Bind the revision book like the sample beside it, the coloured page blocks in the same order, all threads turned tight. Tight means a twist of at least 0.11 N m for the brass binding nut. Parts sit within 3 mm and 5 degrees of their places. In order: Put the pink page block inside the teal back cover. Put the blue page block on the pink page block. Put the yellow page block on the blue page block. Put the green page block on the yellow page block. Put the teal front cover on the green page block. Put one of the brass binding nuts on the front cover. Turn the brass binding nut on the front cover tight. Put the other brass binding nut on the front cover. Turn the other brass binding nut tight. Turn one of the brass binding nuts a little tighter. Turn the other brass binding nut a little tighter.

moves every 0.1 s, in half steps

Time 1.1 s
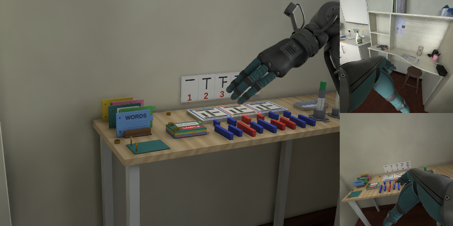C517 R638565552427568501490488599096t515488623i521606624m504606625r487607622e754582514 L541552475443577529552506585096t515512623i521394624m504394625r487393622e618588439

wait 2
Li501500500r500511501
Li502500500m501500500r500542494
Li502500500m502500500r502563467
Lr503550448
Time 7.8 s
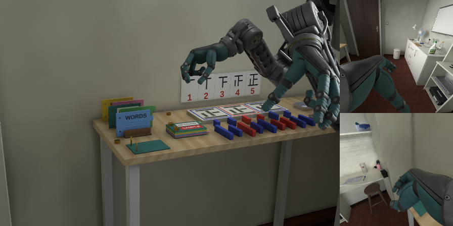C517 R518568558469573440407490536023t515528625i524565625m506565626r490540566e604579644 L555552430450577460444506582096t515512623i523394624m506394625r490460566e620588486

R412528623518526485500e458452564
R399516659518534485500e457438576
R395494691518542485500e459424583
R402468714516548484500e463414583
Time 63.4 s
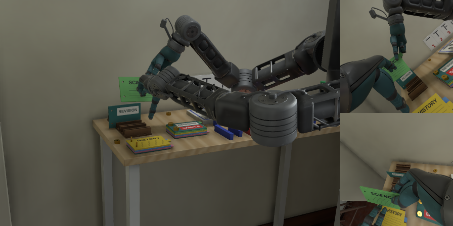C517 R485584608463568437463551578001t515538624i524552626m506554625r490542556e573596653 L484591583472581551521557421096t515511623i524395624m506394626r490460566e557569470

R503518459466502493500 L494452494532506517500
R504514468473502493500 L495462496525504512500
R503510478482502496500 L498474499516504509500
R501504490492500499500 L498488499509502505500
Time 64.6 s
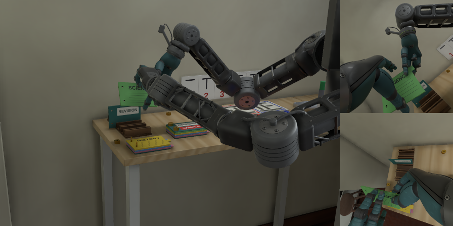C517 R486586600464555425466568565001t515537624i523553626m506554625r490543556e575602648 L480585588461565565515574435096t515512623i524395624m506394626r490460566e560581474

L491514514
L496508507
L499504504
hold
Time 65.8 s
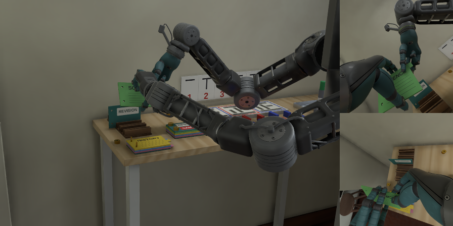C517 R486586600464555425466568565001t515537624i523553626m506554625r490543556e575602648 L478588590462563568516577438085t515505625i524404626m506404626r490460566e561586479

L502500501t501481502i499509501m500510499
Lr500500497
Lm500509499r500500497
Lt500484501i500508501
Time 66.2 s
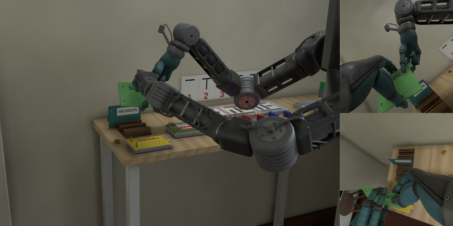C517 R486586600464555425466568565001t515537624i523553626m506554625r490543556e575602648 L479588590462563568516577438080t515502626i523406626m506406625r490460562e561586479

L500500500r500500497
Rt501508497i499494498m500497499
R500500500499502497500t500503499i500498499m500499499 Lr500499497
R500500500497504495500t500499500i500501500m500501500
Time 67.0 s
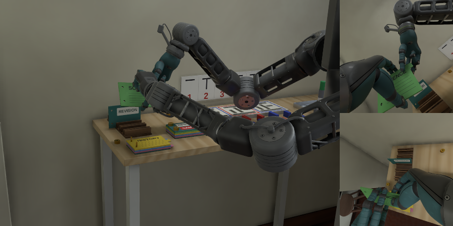C517 R486586600464555425469569565014t515531624i523560626m506560625r490543556e575601647 L479588590462563568516577438080t515502625i524406626m506406625r490458557e561586479

R509486518501498503500r500497507 Lr500499499
R516476535503496505500r500499506 L502500501498500499500
R518474543505498504500r500500504 L509512505488500492500
R515480545508498502500e509480543 L517524507476498484500
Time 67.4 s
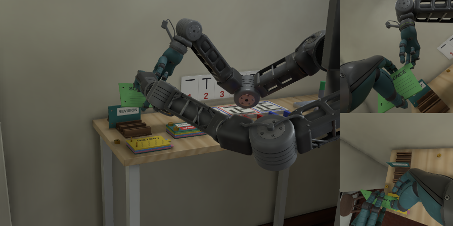C517 R488583605464555425467568566023t515528624i523566626m506565626r490540564e576601651 L479588590463564567517576437080t515502625i524406626m506406625r490457556e560583478

R509494545516498503500r500500501e515472557 L516528503468496481500
R502510547525500506500r500500501e517476552 L516528501467496479500
R497522547532500506500 L520530504467496479500
R497526549534498507500 L520532504467498479500
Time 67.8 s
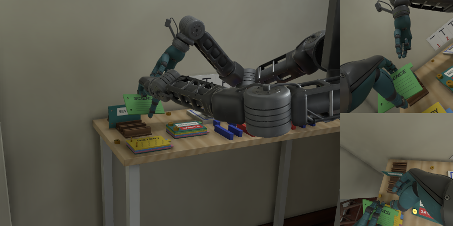C517 R490584617462566435464554576023t515528624i523566626m506565626r490540566e579596661 L484596591473584547529553421080t515502625i524406626m506406625r490457556e555563476

R497526549536498507500 L519530506469498479500e490436530
R497528547536498507500 L518530508469496479500
R497528547536498507500 L518530508466496481500
R495530547536498507500 L519534506466498481500
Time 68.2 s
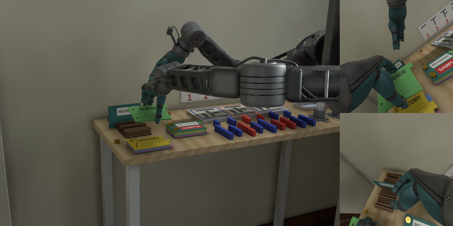C517 R489590628460579454460530587023t515528624i523566626m506565626r490540566e584594668 L489604592486596524537528411080t515502625i524406626m506406625r490457556e553552484

R495528547535498509500 L518532508468498481500
R496528545535498509500 L517534507470496482500
R492534537529500507500 L515540507477498486500
R488538525522500505500 L510542503486500491500
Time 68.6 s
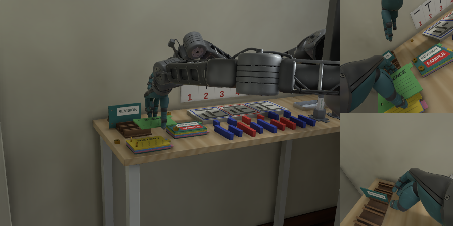C517 R488597638456586474458505590023t515528624i523566626m506565626r490540566e589593673 L493612592499600503541504409080t515502625i524406626m506406625r490457556e552550495

R486536510512500502500 L504538499
R488528498 L501528498
R491516495 L500514500500500500500
hold
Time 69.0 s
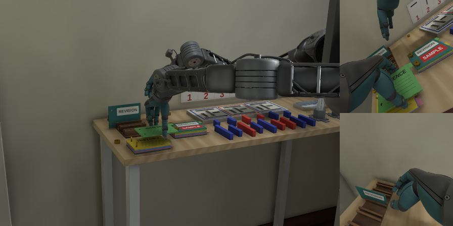C517 R485603639455587479457500590023t515528624i523566626m506565626r490540566e590594672 L493618592500600500541500409080t515502625i524406626m506406625r490457556e552553497

hold
hold
R475512494502500501500 L489504488
R451524490e468504475 L478508476502498501500t500486502i500506501m500508500e499504489
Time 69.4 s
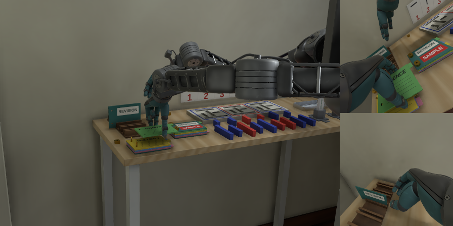C517 R485603639455587479458500591023t515528624i523566626m506565626r490540566e589594671 L493618592500600501541500409080t515502625i524406626m506406625r490457556e552554497

R450530486e469504473 L472508468
R462528488502502501500 L474506471t499487501i500505500
R473528491 L483506480502500501500m500507500
R482526492500500500500 L491506489t500488501
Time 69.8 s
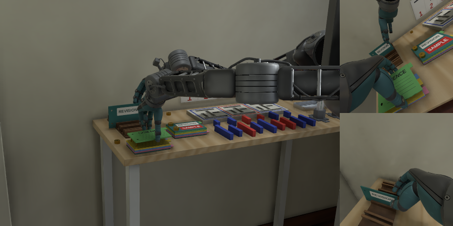C517 R474611637455587480458499591023t515528624i523566626m506565626r490540566e583596666 L488620586500600502542502409080t514502625i524406626m507406626r490457556e552555495

R489520494 L496504494
R493512496 L498506499
R496506499 L497506501
L499506502
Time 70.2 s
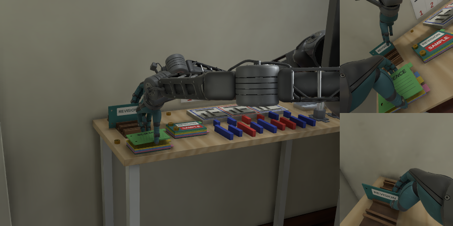C517 R472614636455587480458499591023t515528624i523566626m506565626r490540566e582596664 L487621585500600502542502409081t514502625i524406626m507406626r490457556e552556494

L502504501
L504502501
L502502501
L498502499
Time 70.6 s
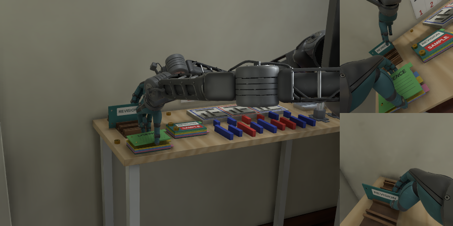C517 R472614636455587480458499591023t515528624i523566626m506565626r490540566e582596664 L487622585500600502542502409081t514502625i524406626m507406626r490457556e552557494

hold
hold
hold
Rt500505500i500494500m500494500 L502504501499500504500t501489502i499504501
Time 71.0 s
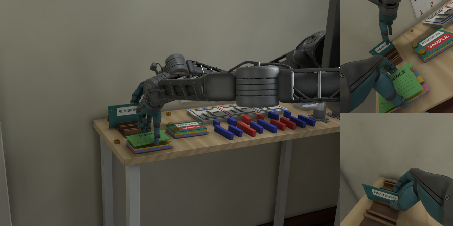C517 R472614636455587480458499591022t515528624i523565626m506565626r490540566e582596664 L487622585500600502542502409081t514502625i524406626m507406626r490457556e552557495

L502510501496500505500t501490502m499506500
Rt500505500i500494500m500494500 L500510500
R499500502t500505500i500494500m500494500 L499506502t500491501i500504500
Rt500505500i500494500m500494500
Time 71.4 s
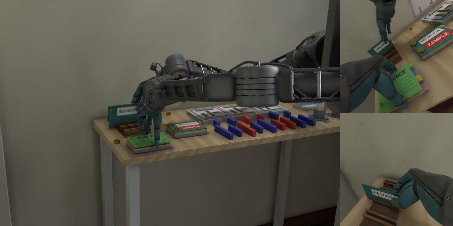C517 R472614636455587480458499591007t515535625i524557626m506556626r490540566e582596664 L487624585498600500542501409081t515502626i523406626m506406626r490457556e552557495

Rt500505500i500493500m500494500 L499502497
Rt500505500i500494499m500495499 Li500503501m500505500
Rm500499499 L501502498
Rt501505498m500498498 L502502501i500504501m500506500
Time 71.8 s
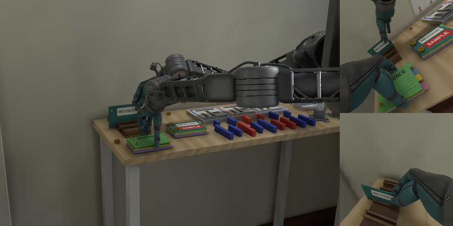C517 R472614636455587480458499591000t515537625i524552626m506553626r490540566e582596664 L487624585498600500542501409081t515502625i524406626m506406626r490457556e552557495

Rt501509496i499496498m500496497r500500497
Rt501512495i498494497m500494497 L499504502
Rr500500497
Rr500500497 L500502500
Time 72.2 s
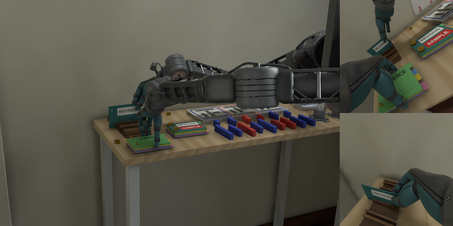C517 R472614636455587480458499591000t515539624i524552625m507552625r490540563e582596664 L487625585498600500542501409081t515502625i524406626m506406626r490457556e552558495

Ri499494498
Rr500500497
hold
R500496500r500501497 Lt499493501i500503500m500504500
R500476500 Lt500498500i500501500m500501500
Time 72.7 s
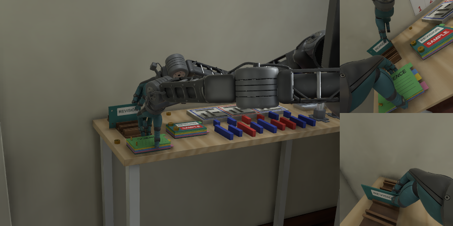C517 R472613636455587480458499591000t515539624i524552625m507552625r490540559e582596664 L487625585498600500542501409081t515502625i524406626m506406626r490457556e552558495

R500450500 Lt500501500i500499500m500499500
R500426500r500501498 Lt500503500i500497501m500497500
R500412500e475466500 L500496500t500504499m500495500
R502410494496500499500e473464500 L500478500t500506499i500493499m500489500r500502504
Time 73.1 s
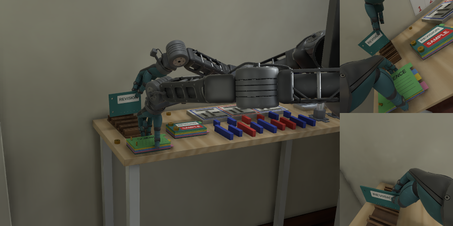C517 R472599636455587480458499591000t515539624i524552625m507552625r490542556e579592664 L487625585498600500542501409088t515506625i524402627m506403626r490457556e552557495

R506422487490500497500 L498458499504500501500i500493498m500491500r500503506
R512450470480500496500 L497448497511502506500t500504499r500502507
R517478453470502495500 L498444493518504510500i500497499r500500506e499480458
R522494444464502493500 L499446491525506514500r500500504
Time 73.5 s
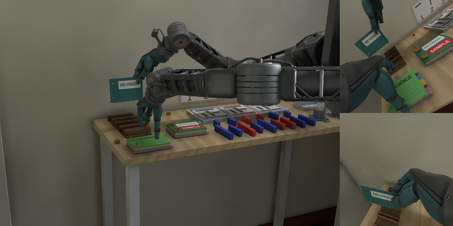C517 R475587629457585468459513590000t515539624i524552625m507553625r490542556e575589662 L486614585494599508540510409096t515511623i524396625m506394626r490460564e552553489

R524500445464502493500 L497448491528508517500
R522500446464502493500 L496448492530508518500
R522500446463502492500 L496448492532506517500
R522500446463500492500 L496448492532506517500
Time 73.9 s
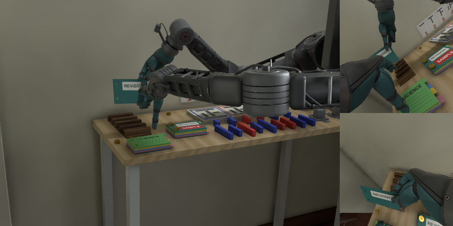C517 R480587617460575447462539584000t515539624i524552625m507552625r490542556e574594656 L485602584482594530533535412096t515511623i524395625m506394626r490460566e554557477

R522500444464500493500 L496450492532508519500
R522502444465502491500 L496448494532508519500
R521502448465502491500 L494450492532508519500e516556476
R517500459472500495500t502511497r500501500 L494450492530508518500e517560487
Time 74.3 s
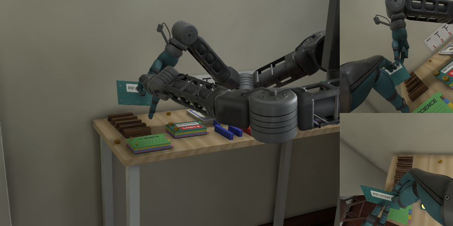C517 R484587606463563431465559573000t515539624i524552625m507552625r490542556e574600650 L484592583473583550523556420096t515511623i524395625m506394626r490460566e557567469

R511500472482500496500 L494452494529506515500t500501500e518566497
L497464497524504512500e514554502
R501500498498500499500 L497476497516504509500e512536502
R500498500 L498488499509502505500
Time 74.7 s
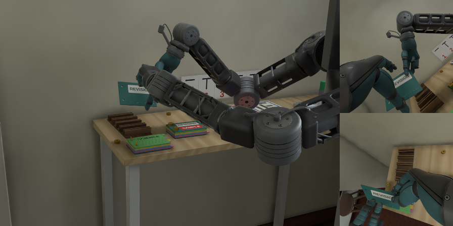C517 R486586600464555425467568566000t515539624i524552626m507553625r490543556e575602648 L483582582467568566512572432096t515512623i524395625m506394626r490460566e560578469

hold
hold
hold
L491510520497496501500
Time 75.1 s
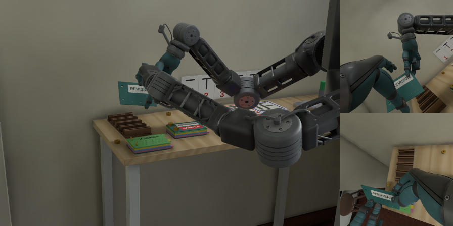C517 R486586600464555425467568566000t515539624i524552626m507553625r490543556e575602648 L482582582467566567512573433096t515512623i524395625m506394626r490460566e560579469

L481520538497494501500
L481522538
L488520525500498500500
L492514512
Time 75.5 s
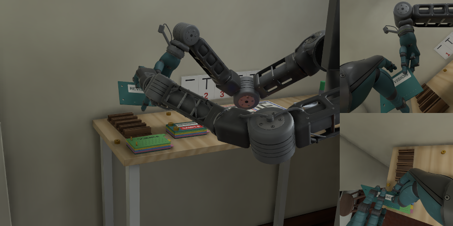C517 R486586601464555425467568566000t515539624i524552626m507553625r490543556e575602648 L479586589465567565513573433096t515512623i524395625m506394626r490460566e559580477

L496508507
L497504503
hold
hold
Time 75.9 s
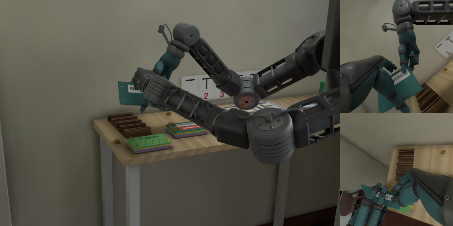C517 R486586600464555425467568566000t515539624i524552626m507553625r490543556e575602648 L478587590464567565513573433096t515512623i524395625m506394626r490460566e559581478

hold
L500502500499502502500t500493502i500505501m500506500
L500502500499502504500t500494502m500501500
Lt501492502i500503501m500503500r500500499
Lt500496500i500504500m500504500r500500501
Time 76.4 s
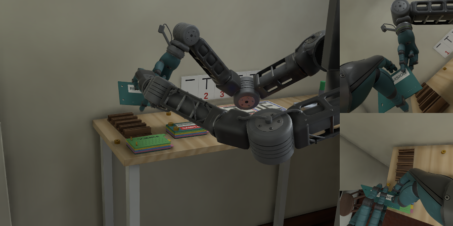C517 R486586600464555425467568566000t515539624i524552626m507553625r490543556e575602648 L478587590464567565512573432092t515505625i524399626m506397626r490460565e559582479

Lm500509499r500500501
Lt500499499m500504499
L500500500501498498500t500498500i500502500m500504500
L500500500501498496500t500494501r500500499
